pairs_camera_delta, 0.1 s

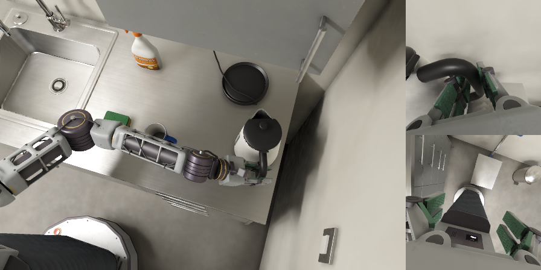R -390 466 618, 5 32 95, -29 91 -29, 112. L 189 127 997, 88 16 44, 0 94 -35, 26. Camera 2035, -5 -32 -95

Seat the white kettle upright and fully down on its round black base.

R: position x=+0 y=+0 z=+0 | L: position x=+0 y=-1 z=+0 rotation rx=+0.3 ry=-0.1 rz=+0.0 grip=-26
